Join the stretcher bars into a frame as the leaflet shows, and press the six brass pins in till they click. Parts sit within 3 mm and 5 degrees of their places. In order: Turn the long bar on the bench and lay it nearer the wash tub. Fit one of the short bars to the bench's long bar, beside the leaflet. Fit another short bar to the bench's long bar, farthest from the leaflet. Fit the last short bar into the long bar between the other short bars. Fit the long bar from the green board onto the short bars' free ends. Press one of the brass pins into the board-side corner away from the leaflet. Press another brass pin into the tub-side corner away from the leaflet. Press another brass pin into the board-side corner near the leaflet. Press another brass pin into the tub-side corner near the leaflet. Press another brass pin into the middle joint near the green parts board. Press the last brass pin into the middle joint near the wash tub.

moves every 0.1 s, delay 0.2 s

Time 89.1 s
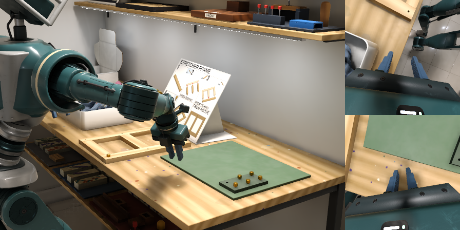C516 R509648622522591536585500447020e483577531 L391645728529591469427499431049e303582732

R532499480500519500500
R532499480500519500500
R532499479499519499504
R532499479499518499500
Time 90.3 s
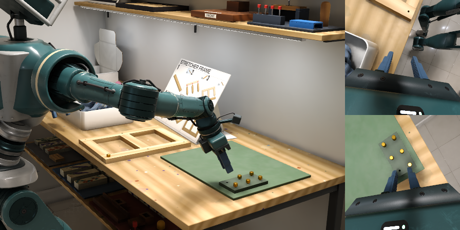C516 R548648598541591509520501402027e484578533 L391645728529591469427499431049e303582732

R510516493
R504512497
hold
R500500500
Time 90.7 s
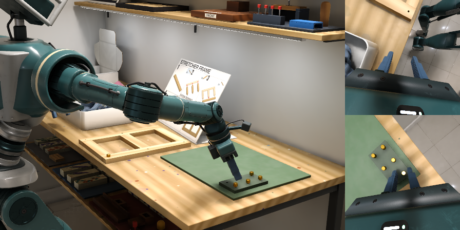C516 R553653595541591505512500401027e486580535 L391645728529591469427499431049e303582732

hold
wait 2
R499505500500500499500
R498511501501500499500
R499513501
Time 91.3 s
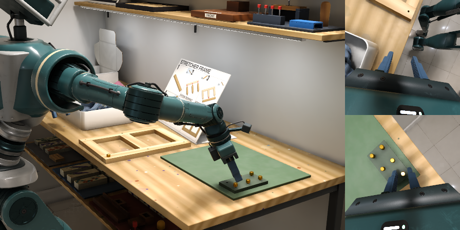C516 R553653595542591505512500401027e486580535 L391645728529591469427499431049e303582732

R500511501
R500507500
hold
hold
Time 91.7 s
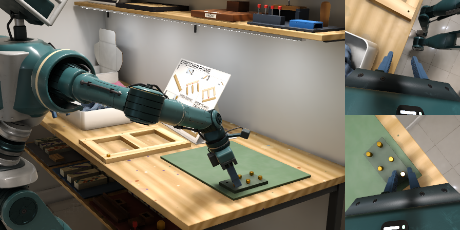C516 R552658595542591506512500401027e487581535 L391645728529591469427499431049e303582732

R500499500500500500473
hold
hold
hold
hold
